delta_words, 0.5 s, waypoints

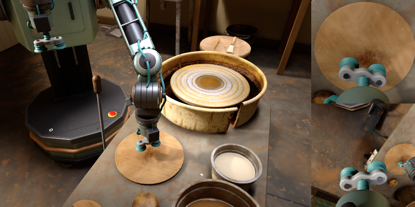R -283 273 593, 0 100 0, 92 0 38, 40. L -27 552 498, -1 100 -1, 92 2 39, 40. Camera 1069, 0 62 79, 100 1 0

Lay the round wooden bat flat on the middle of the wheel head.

R right 0 L right 5 down 31 near 1 tipaway 0
